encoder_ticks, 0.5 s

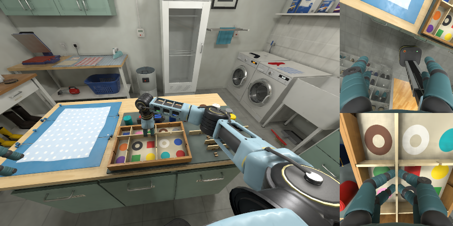R joints 69 23 -72 72 -109 92 65, 549 -117 59, -2 2 -100, -94 34 3, 0, tips 19 -7 130, 19 8 130, -19 8 131, -19 -7 131. L joints 134 67 -103 112 -63 109 -42, 383 287 339, 0 0 -100, 0 -100 0, 112, tips 19 66 131, 19 -66 131, -19 -66 131, -19 66 131. Torso joints 735. Base. Head -26 41. Camera 129 -36 583, 67 -34 -66, -45 -90 0
2837,2314,1224,2868,806,3097,2791,0,19,-7,130,19,8,130,-19,8,131,-19,-7,131,3576,2812,871,3324,1327,3286,1565,112,19,66,131,19,-66,131,-19,-66,131,-19,66,131,735,0,0,2048,1747,2517

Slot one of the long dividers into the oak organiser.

2828,2311,1219,2860,800,3083,2787,0,19,16,117,19,-29,102,-19,-31,99,-19,30,101,3575,2811,871,3323,1327,3286,1565,112,19,66,131,19,-66,131,-19,-66,131,-19,66,131,735,0,0,2048,1747,2517
